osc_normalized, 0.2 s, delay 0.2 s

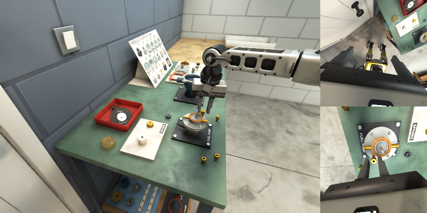R 470 -388 104, 0 0 -100, 57 82 0, 24. L 381 136 458, 0 0 -100, 0 -100 0, 110. Base. Head -25 36. Camera 119 -37 457, 73 -34 -59, -42 -91 0

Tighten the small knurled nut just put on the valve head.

[0.000, 0.002, 0.000, -0.013, 0.005, 0.019, 0.82, 0.000, 0.000, 0.000, 0.000, 0.000, 0.000, -1.00, 0.000, 0.000, 0.000, 0.000, 0.000]
